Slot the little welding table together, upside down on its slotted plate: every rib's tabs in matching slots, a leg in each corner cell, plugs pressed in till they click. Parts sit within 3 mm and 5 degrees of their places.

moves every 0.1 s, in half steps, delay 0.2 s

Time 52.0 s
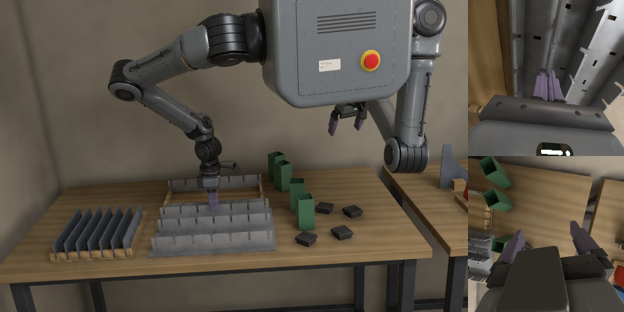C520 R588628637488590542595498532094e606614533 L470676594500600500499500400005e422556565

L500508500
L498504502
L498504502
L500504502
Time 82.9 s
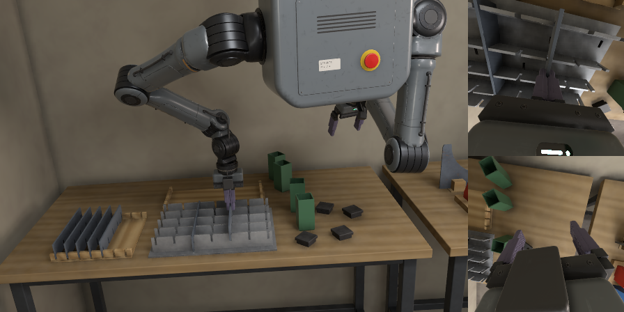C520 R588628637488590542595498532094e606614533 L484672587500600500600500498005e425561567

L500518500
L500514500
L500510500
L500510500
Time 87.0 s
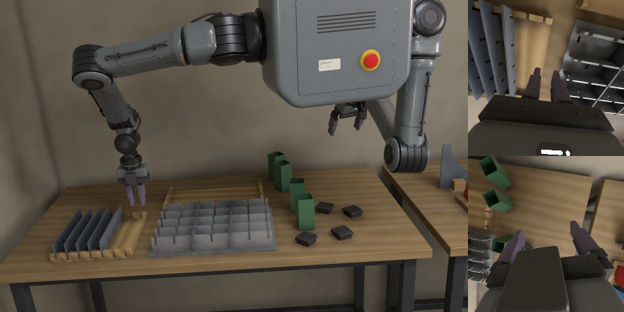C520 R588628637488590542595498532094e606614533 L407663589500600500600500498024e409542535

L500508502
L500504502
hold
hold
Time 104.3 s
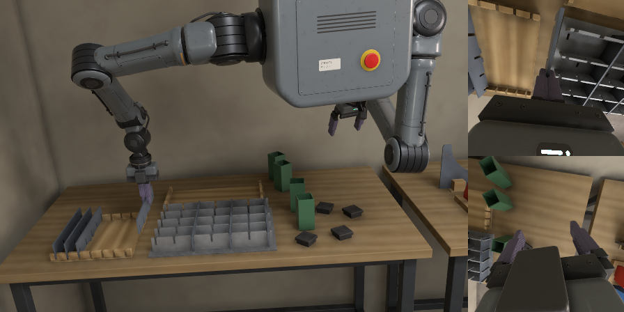C520 R588628637488590542595498532094e606614533 L419661588499600501600501500005e409541534

L608494497
L608492497
L610492497
L610494497
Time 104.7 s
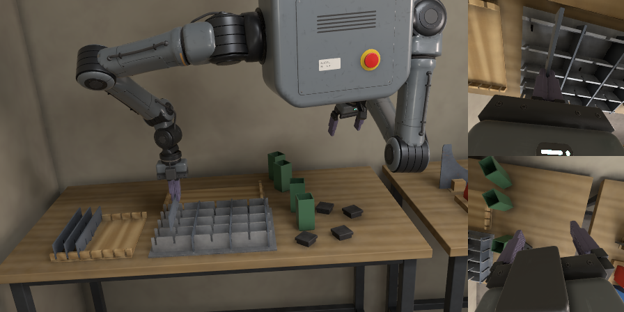C520 R588628637488590542595498532094e606613533 L443660587499600501600501500005e410542540

L608494497498502500500
L608494497e533526576
L609494499e542530582
L608494497e550530583
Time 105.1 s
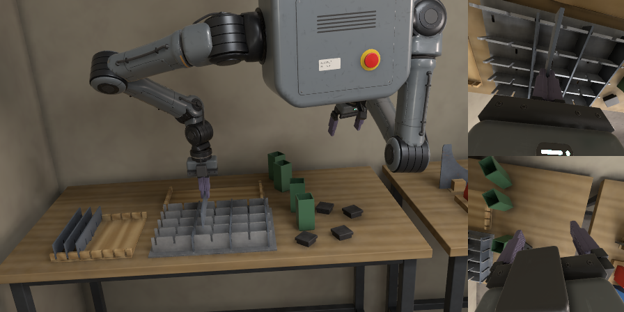C520 R588628637488590542595498532094e606613533 L468659587499600500600501499005e414548552

L600494496498502498500e557530576
L588496496e556526568
L565508498
L543520499
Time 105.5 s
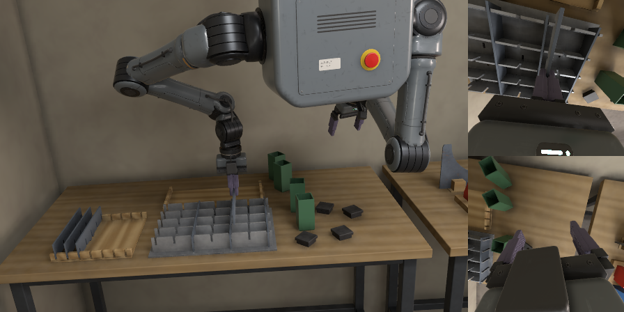C520 R589628637488590542595498532094e606613533 L491659587500600500600500498005e425555570

L520522499
L504516501
L500508500
L500502500
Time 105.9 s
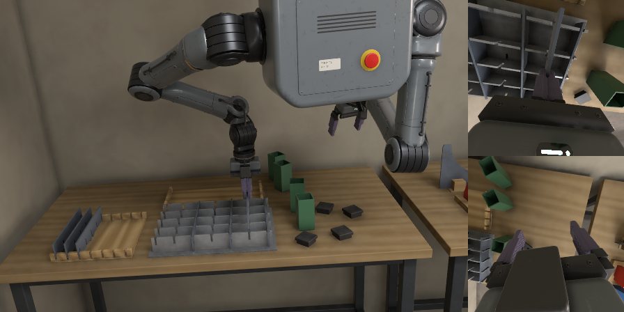C520 R589628637488590542595498532094e606614533 L499663586500600500600500498005e432560577

L500500500
hold
hold
hold
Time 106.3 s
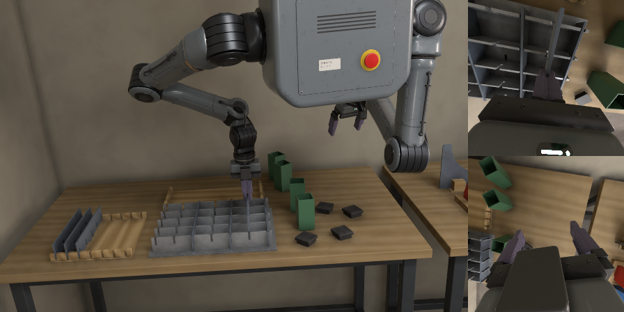C520 R588628637488590542595498532094e606614533 L499664586500600500600500498005e433561577

L498504502500498502500
L498512502
L500518500
L500522500
L500524500
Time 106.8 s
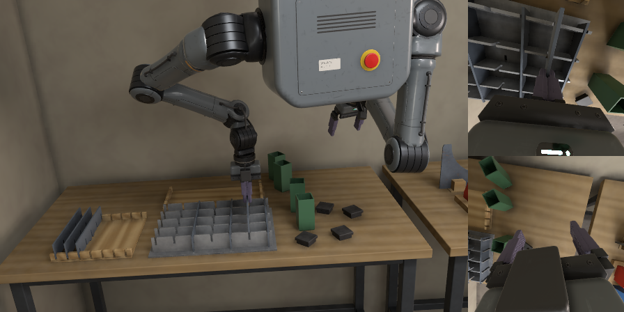C520 R588628637488590542595498532094e606614533 L499666587499600500600501499005e433562577

L500524500
L500524500
L498524500
L500522500
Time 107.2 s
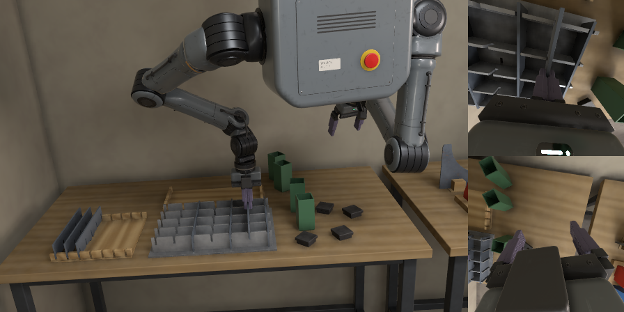C520 R588628637488590542595498532094e606614533 L499672587499600500600501499005e434565576

L500518500
L500512500
L500510500
L500510500
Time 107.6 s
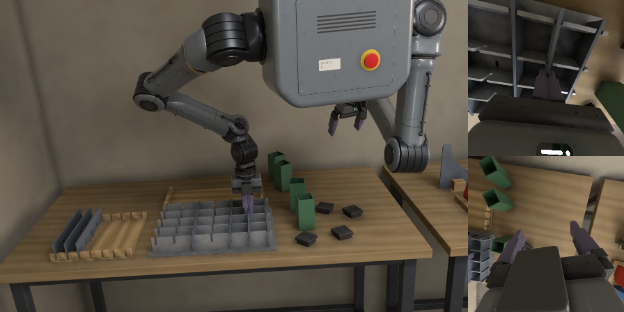C520 R588628637488590542595498532094e606614533 L499677587499600500600501499005e436568576

L500508500
L500504500
hold
hold
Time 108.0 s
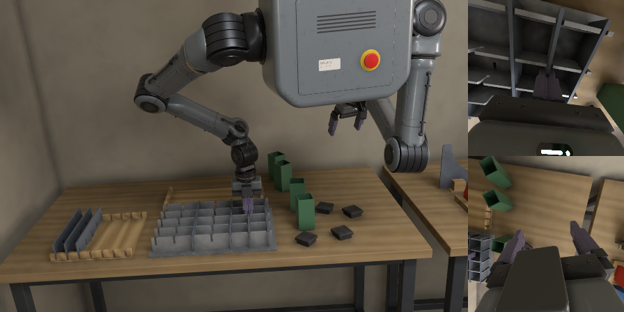C520 R588628637488590542595498532094e606614533 L499679587499600500600501499005e436569576

L500498500
hold
hold
hold
L500500500500500500519
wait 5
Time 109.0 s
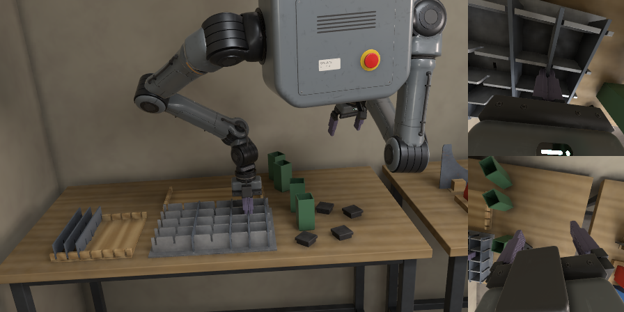C520 R588628637488590542595498532094e606614533 L499679587499600500600501499010e436569576

L500496500
L500484500
L498468502
L494450501
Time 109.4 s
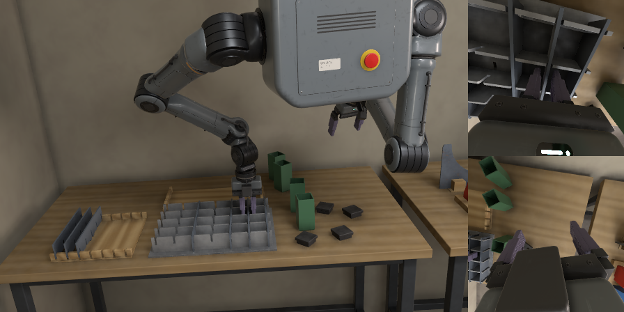C520 R588628637488590542595498532094e606614533 L499679587499600500600501499024e436569576

L478446501
L445456501
L415472503
L398486502
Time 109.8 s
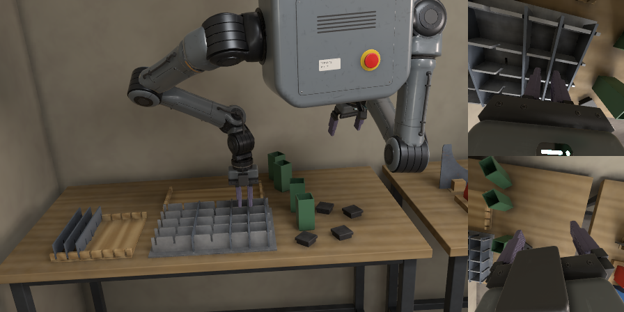C520 R589628637488590542595498532094e606614533 L495668587499600500600501499024e432564575

L394494502
L392496503e454458432
L392494503e461456437
L392494503e468464436
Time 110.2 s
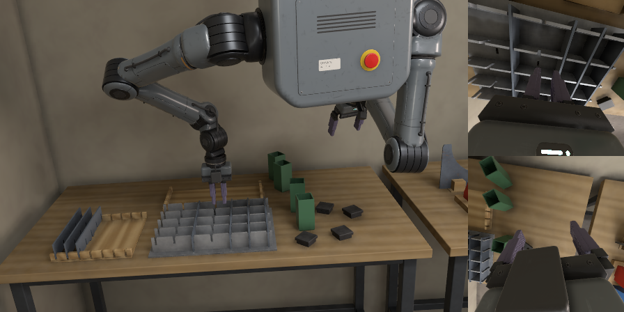C520 R588628637488590542595498532094e606614533 L473665587499600500600501499024e419554561

L392496503
L392496503
L392496505
L390496505
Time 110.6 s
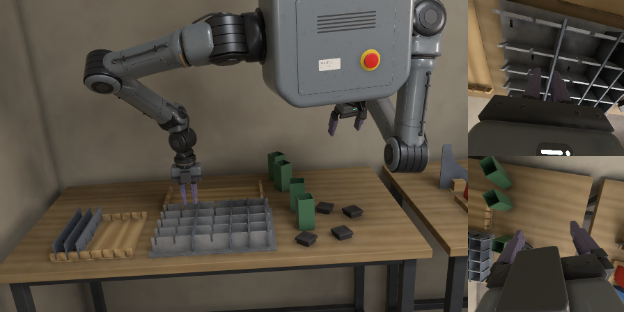C520 R588628637488590542595498532094e606614533 L449664587500600500600500499024e412546547

L390496503
L392494501
L392494503
L392496503
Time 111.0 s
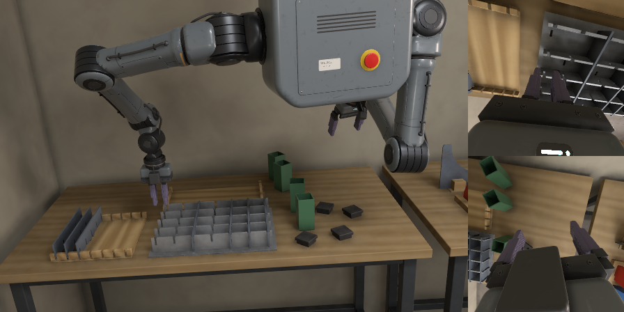C520 R588628637488590542595498532094e606613533 L424663588500600500600500499024e410542537

L396496504
L407496501
L419500501e501498516
L435506502
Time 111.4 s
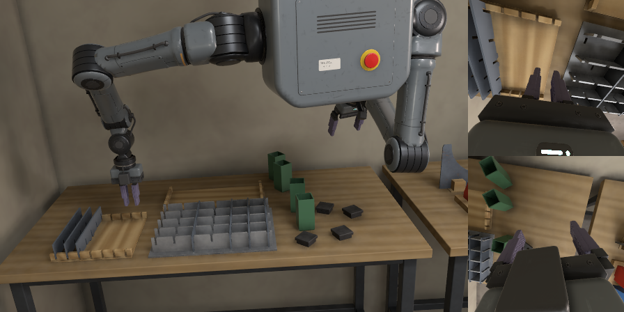C520 R588628637488590542595498532094e606614533 L404662589500600500600500499024e409541535

L453510505
L478516501
L496514499
L502510500
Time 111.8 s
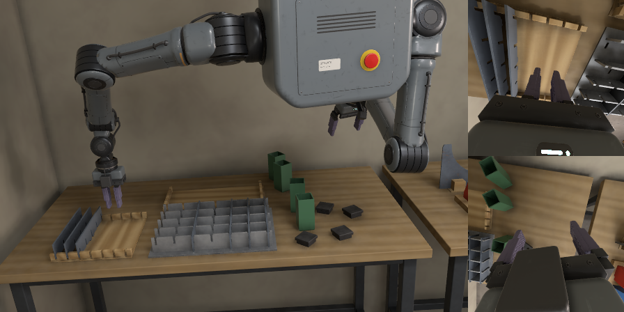C520 R588628637488590542595498532094e606614533 L388664589500600500600500499024e410542539

hold
hold
L500500500
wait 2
L488500500
L474500500
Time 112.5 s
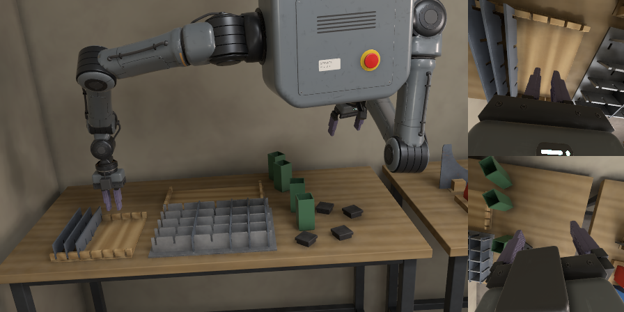C520 R588628637488590542595498532094e606614533 L388666589499600500600501499024e410543540

L462502500
L453502501
L441504501
L433508500
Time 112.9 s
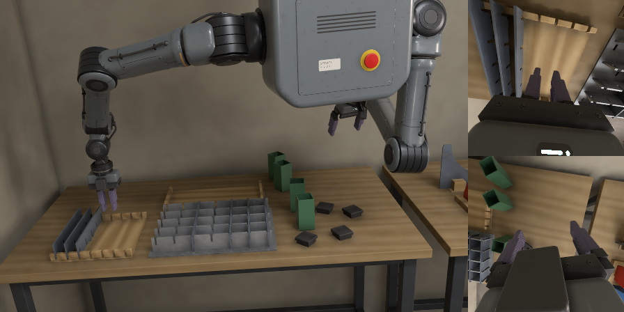C520 R588628637488590542595498532094e606614533 L383666589499600500600501499024e411544541

L443524501
L459540502
L482546501500498500500
L496542499
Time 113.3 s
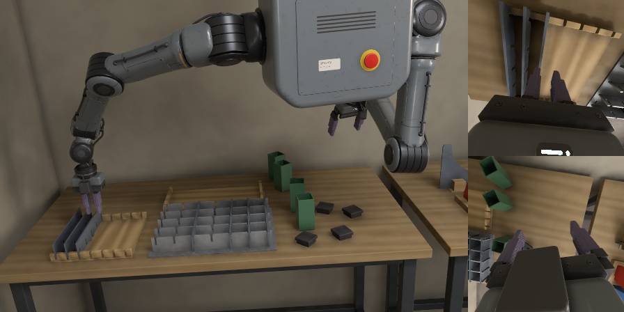C520 R588628637488590542595498532094e606614533 L370668589500600500600500499024e414550549

L498530500
L498518500
L500510500
hold
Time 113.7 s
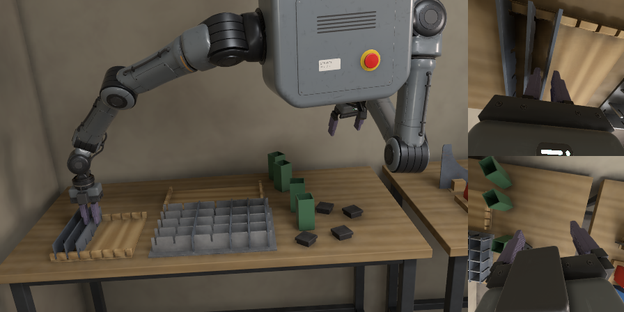C520 R589628637488590542595498532094e606614533 L368677589500600500600500500024e419560555

L500502500
hold
hold
hold
L500500500500500500476
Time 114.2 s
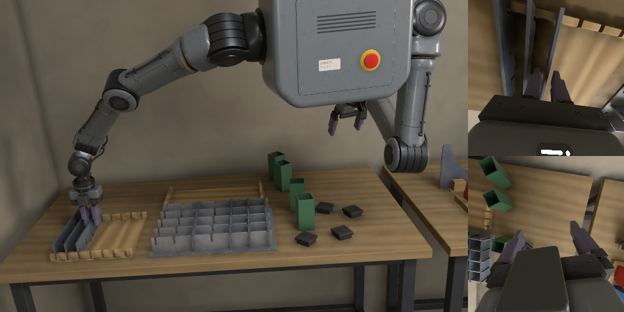C520 R588628637488590542595498532094e606614533 L367678589500600500600500500024e420561556

hold
hold
hold
hold
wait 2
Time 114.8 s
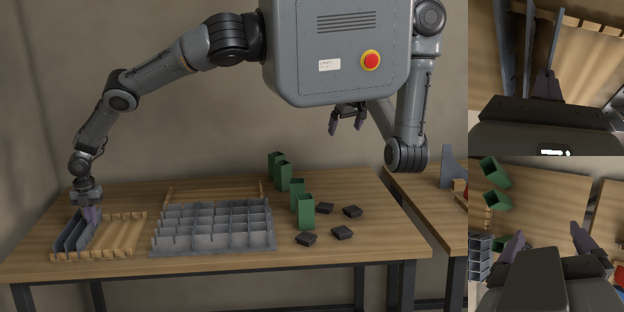C520 R588628637488590542595498532094e606614533 L367678589500600500600500500005e420561556

hold
L500486500
L500470500
L502450500
L508440501
L536446500
